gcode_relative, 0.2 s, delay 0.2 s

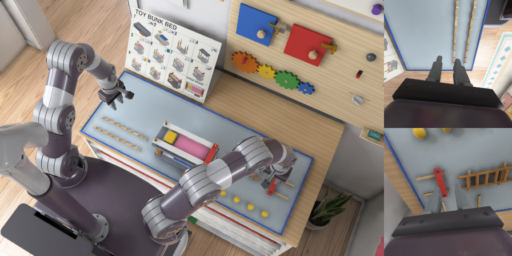R 438 -427 787, -1 2 -100, 1 100 2, 34. L 399 247 869, 0 0 -100, -98 18 0, 30. Base. Camera -105 -379 2188, 38 21 -90, 47 -88 -1

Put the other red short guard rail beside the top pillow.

T1 G91 G1 X0.9 Y-2.1 Z-7.9 A0.1 B0.1 C0.2 S34.0
